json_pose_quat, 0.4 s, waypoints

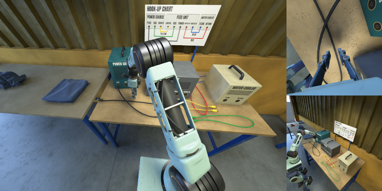R 541 268 90, -1 2 -100, 100 -7 -1, 33. Base. Camera 0 143 662, 69 7 -72, 10 -100 0
{"arm": {"position": [0.541, 0.268, 0.090], "rotation": [0.008, -0.731, -0.682, -0.003], "gripper": 0.033}, "base": [0.000, 0.000, 0.000]}

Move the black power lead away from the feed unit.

{"arm": {"position": [0.542, 0.270, 0.020], "rotation": [0.002, -0.715, -0.699, 0.002]}}
